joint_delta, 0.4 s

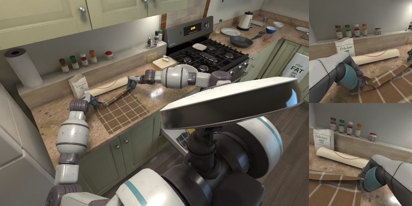R joints 91 51 -83 91 48 -39 66, 873 -224 959, 18 33 -93, 98 -9 16, 0, tips 20 53 153, 31 63 155, 5 61 153. L joints 63 26 -39 89 41 -56 43, 870 46 962, 12 -48 -87, -99 3 -15, 0, tips 21 -48 154, 31 -62 155, 9 -60 154. Torso joints 503. Base. Camera 6 254 1796, 54 -46 -71, -62 -78 4

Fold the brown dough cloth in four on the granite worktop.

R498500501500496501503500t506535483i497474487m502489494 L498500500499497502501500t505463483i497524488m498511494 B500500500
